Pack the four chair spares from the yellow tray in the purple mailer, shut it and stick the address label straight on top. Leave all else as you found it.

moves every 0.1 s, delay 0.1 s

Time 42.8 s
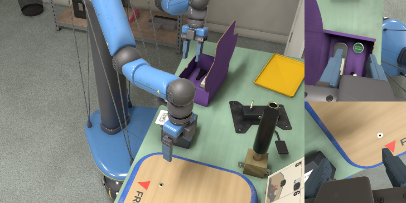C543 R517717429500600500437500422094e477680495 L538715545492593465413510548045e514696631

hold
hold
B496500501
B486502503
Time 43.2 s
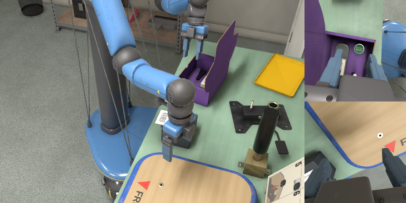C543 R517717429500600500437500422094e477680495 L538714545492593464413511548045e514696631

B473505507
L497498503 B460508510
B449509513
B443510514
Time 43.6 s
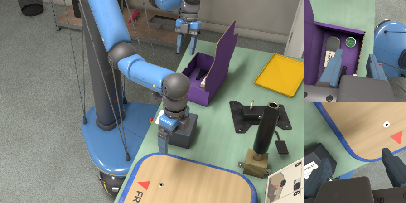C543 R513718440500600500439500421094e472680503 L530715556492593464412510546045e506696640

B442511515
B445511514
B451509512
L502501498500500500500 B461507510
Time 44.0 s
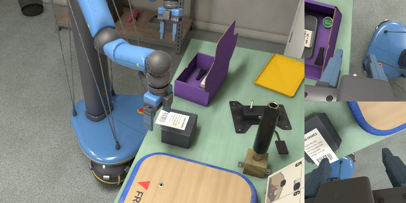C543 R502717463500600500443500418094e459681523 L514714579494593463410511542045e487696661

B473505507
B486503504
hold
hold
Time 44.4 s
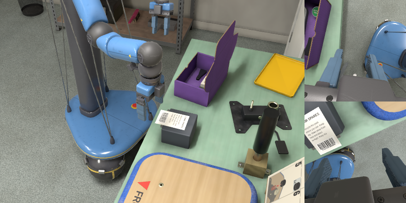C543 R497717472500600500444500417094e452681533 L507714589496593463409512540045e477696672

hold
hold
hold
hold
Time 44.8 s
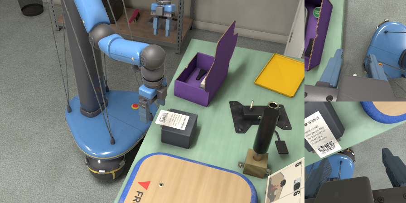C543 R498718470500600500444500417094e452681532 L509714587495593463409511541045e477696671

hold
hold
hold
hold
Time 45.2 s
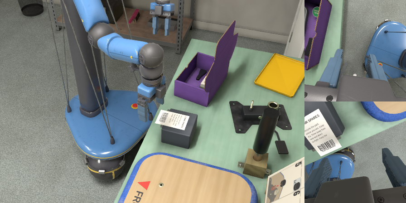C543 R498717471500600500444500417094e452680533 L508714588495593463409511541045e477696672

R500502500 L500502500
R499509501e500509500 L499509501e500509500
R499517501e500518500 L499518501e500518501
R500523500e500522500 L500523500e500522501
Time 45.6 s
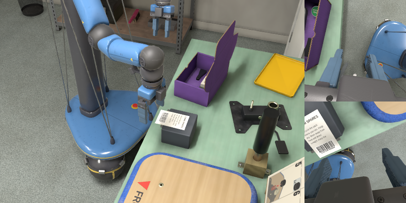C543 R498721471500600500444500417094e452682533 L508718588495593463409511541045e477697672

R501523499e500521500 L501523499e499521501
R500520500e500520500 L500520500e500520500
R500513500e501518499 L500513500e501519498
hold
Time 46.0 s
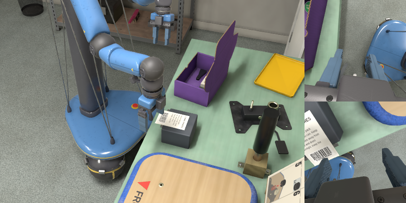C543 R498730471500600500444500417094e452691533 L508727588495593463409511541045e476707672

hold
hold
hold
hold
R509497505500494495460 L512497502498499500487
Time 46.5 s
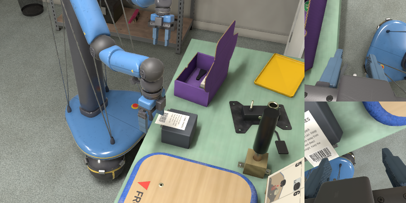C543 R498730471500600500444500417094e452694533 L508727587495593463409511541045e477709672

R518493510499487490460 L525492503495498501500
R524491513499483487460 L536488504493498502500
R528490515500481485460 L544487505492497502500
R529489517500480485460 L548486505492497501500
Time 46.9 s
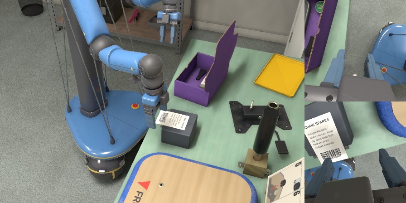C543 R504728474513599500459505409076e451695535 L518724589494590457408512538032e477709669

R529488518500480485470 L548486505492497501500
R529488518500479484500 L548485505491497501500
R529488519501479484500 L548486506491497502500
R528488520502479485500 L548486506492497502500
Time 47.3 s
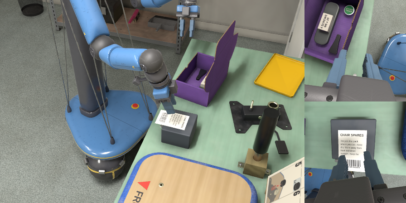C543 R517723482534594508491511401031e451696536 L539718591494583445406515532032e485710661

R527487520502479485500 L548486505492497502500
R526487520502478485500 L548486504493497503500
R525487521502478486500 L548487504493498503500
R525487522502478486500 L548489503493499504500
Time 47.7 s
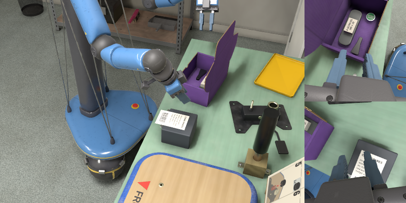C543 R529718491549584524527512404031e453695535 L560712593493576435405514526032e500708656

R524487522503478486500 L548491501494500505500
R522488521503478487500 L548495497495502507500
R520488520502479488500 L544499494496503509500
R518489518502482490500 L535501493497503508500
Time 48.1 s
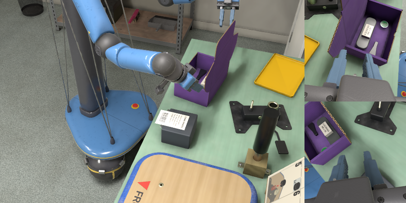C543 R540712501554571545559506419031e458691532 L582708593486568428404508526032e519701654

R513492514502486492500 L525501494498502505500
R506495508501492496500 L512500497499501503500
L502500499
hold
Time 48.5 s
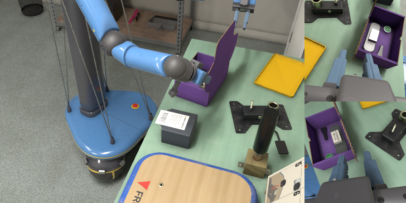C543 R546709507551564558575500434031e463687530 L594709591477564427405500530032e532693652

hold
hold
hold
L501500501
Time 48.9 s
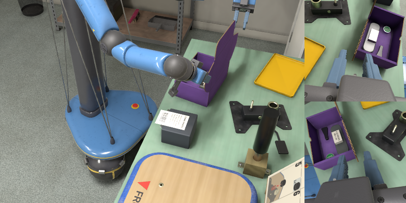C543 R546709507550564558575500434031e463687530 L593709591477564427404500530032e532694652

hold
R500499500
hold
L500500500
hold
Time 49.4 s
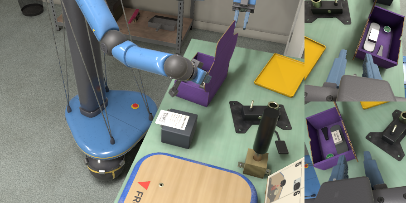C543 R546708507550564558575500434031e463687530 L593709591477564427404500530032e532693652

R502503503499498500500 L498503496501502499500
R505508509498494501500 L495507490502506499500
R508512514497491502500 L492511485503509499500
R510514517496490502500 L491514482504510498500
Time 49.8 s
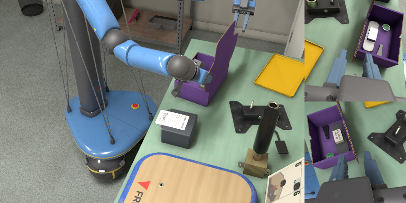C543 R548711509546566559579500439031e464686530 L592711588474566429406500535032e533693650

R510513517496490502468 L491514482504509498468
R508512515497491502500 L491511485504509498500
R505507510498494502500 L493507490503506499500
R502503505 L497503495
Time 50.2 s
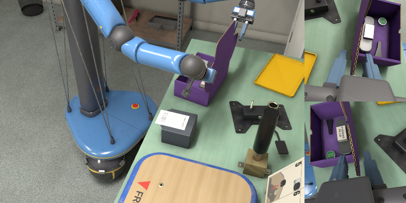C543 R552717516535570562587500450024e470683532 L588717581466571438412500548026e534691645

L499501500500501500500
hold
R500500500
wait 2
R499500500500504500500 L499500501500496500500
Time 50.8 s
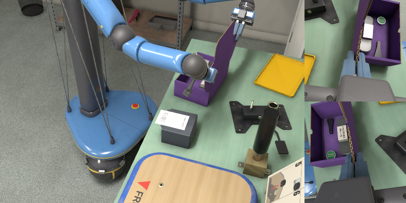C543 R552717517535571562587500451006e471682532 L588717580465571439413500549007e534690644

R497500501500508500500 L498500501500491500500
R495500503500513500500 L496499502500486500500
R495500504500518500500 L494499503500482500500
R495500505500519500500 L493500503500481500500
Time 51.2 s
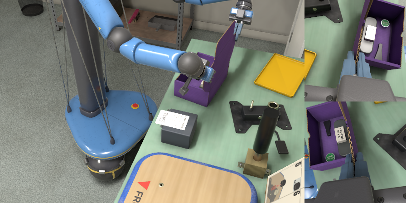C543 R551717517544571556579500439006e464690537 L587717581476571434406500535007e526696647

R495500505500519500500 L493499502500481500500
R495500505500519500500 L494500501500481500500
R496500505500519500500 L494500500500481501500
R496500506500519501500 L493500500500481501500
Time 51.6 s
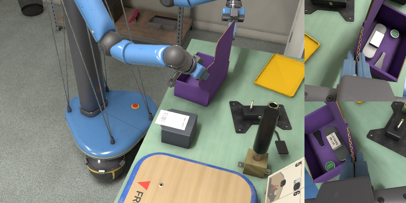C543 R549717519557570543561499421006e457697544 L584717582493571430401501510007e517701650

R497500506500519501500 L493500500500481500500
R497500506500519500500 L493500499500481500500
R497500506500519500500 L493500498500481500500
R498500507500519501500 L493500498500481501500
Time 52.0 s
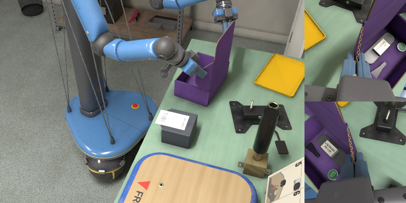C543 R548717522567570524535499406006e449703553 L581717582514570431402501480007e505706653

R499500507501519501500 L493500498500482501500
R500500506501519501500 L494500497500482500500
R500500506500519500500 L494500496500482500500
R500500507500519500500 L494500496500482500500
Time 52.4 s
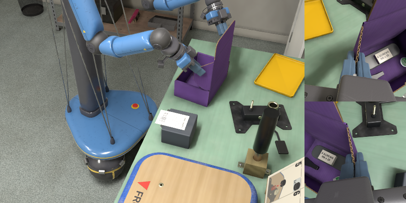C543 R547717525571570504506500400006e443706561 L579717581534571438412500453007e496708655

R501500507500518500500 L494500496500481501500
R501500506500518500500 L495500495500481501500
R501501506500518500500 L495500495500482500500
R500501507500518498500 L494501496499483498500
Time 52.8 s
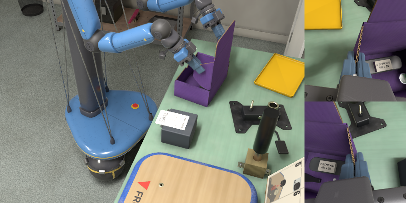C543 R547717527569570483477499403006e439708566 L576717579551570450430500429007e491709655

R499502508499518496500 L492502497497483496500
R496504509497515492500 L490504498495485493500
R493506509495512489500 L488505501493488490500
R490508509494509487500 L487508503491492488500
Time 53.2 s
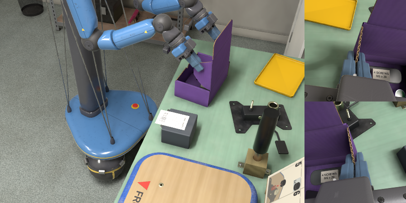C543 R547718531567564463452500412006e435709571 L573718578567564463451501413007e487709657

R489509508493506485500 L488509505491495487500
R488511507492502485500 L488511506491498486500
R488512506492499485500 L489512508492501485500
R488514504491497486500 L490514508493503485500
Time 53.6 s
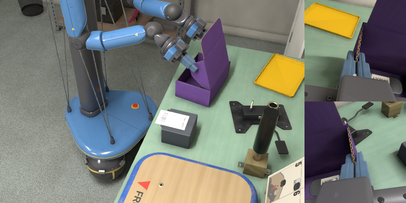C543 R543721534576542450444502417006e420710574 L568721579582542461458497409007e478709669

R488514503490497487500 L491514508493503485500
R490512503492497489500 L492513506495503488500
R493511503494498491500 L494511505496502490500
R494510502495499493500 L496511505497501492500
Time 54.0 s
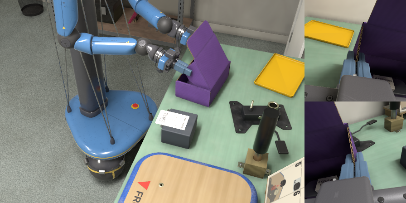C543 R538726536585516450449501414006e409709576 L564726582587516453453499412007e473708678

R495509501496499494500 L497510504497501493500
R497507502497499496512 L497508504498501495500
R499504501498499498500 L498505503
hold
